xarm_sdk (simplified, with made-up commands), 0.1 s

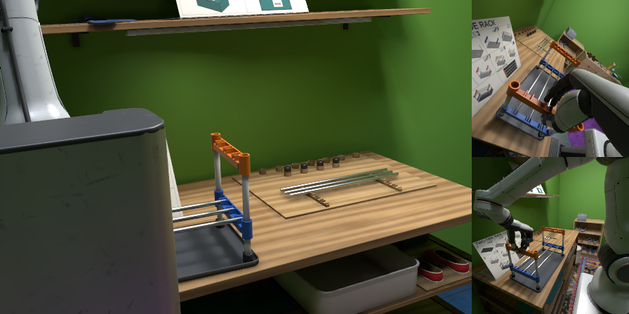R 527 -22 272, 2 -3 -100, -6 -100 2, 29, tips 21 41 176, 34 91 178, 9 92 178, -14 58 87, -31 55 80. Base. Camera -595 11 602, 88 -38 -29, -40 -91 -4
arm.set_servo_cartesian([527.3, -22.2, 271.9, 178.6, -1.4, -3.5])
arm.set_gripper_position(182)
arm.move_thumb(20.8, 41.1, 176.5)
arm.move_index(33.9, 91.5, 177.8)
arm.move_middle(9.3, 91.9, 177.8)
arm.move_ring(-14.1, 58.3, 86.5)
arm.move_little(-30.6, 55.5, 80.2)
base.move(0.0, 0.0, 0.0)

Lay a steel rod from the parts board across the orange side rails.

arm.set_servo_cartesian([527.6, -21.5, 298.5, 178.6, -1.4, -3.5])
arm.move_thumb(21.0, 41.6, 176.5)
arm.move_index(33.9, 91.8, 177.8)
arm.move_middle(9.3, 91.7, 177.8)
arm.move_ring(-14.1, 56.2, 91.3)
arm.move_little(-30.5, 56.5, 83.0)
